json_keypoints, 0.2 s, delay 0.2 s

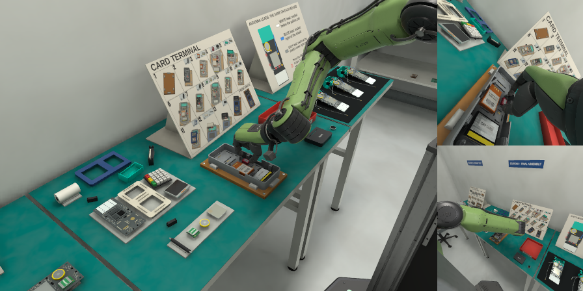R 218 -481 862, -21 -22 -95, 21 -96 18, 13, tips 15 27 124, 15 66 125, 7 44 65, -10 42 58. Base. Camera 787 66 1443, -53 -63 -57, -76 65 0
{"arm": {"points": [242.8, -454.1, 976.5, 214.6, -465.1, 859.2, 221.4, -496.6, 865.1], "thumb": [15.5, 27.4, 124.3], "index": [14.7, 66.4, 125.4], "middle": [6.8, 44.0, 65.4], "ring": [-10.3, 42.0, 58.3]}, "base": [0.0, 0.0, 0.000]}

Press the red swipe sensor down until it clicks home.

{"arm": {"points": [243.1, -450.2, 987.2, 214.4, -463.7, 870.3, 221.3, -495.4, 876.9], "thumb": [15.5, 27.7, 124.2], "index": [15.1, 65.8, 125.5], "middle": [6.3, 44.5, 70.5], "ring": [-10.2, 40.4, 64.6]}}
